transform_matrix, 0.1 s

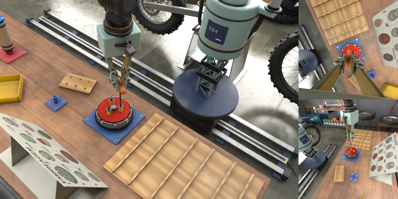R 916 -22 219, 0 0 -100, 87 -49 0, 16. Base. Camera 1454 472 960, -55 -37 -75, -61 79 6
matrix: 0.489 0.872 0.001 0.916 0.872 -0.489 0.001 -0.022 0.001 0.001 -1.000 0.219; gripper: 0.016
base: 0.000 0.000 0.000

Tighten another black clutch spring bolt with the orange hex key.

matrix: 0.144 0.990 0.001 0.916 0.990 -0.144 0.001 -0.022 0.001 0.001 -1.000 0.219; gripper: 0.001
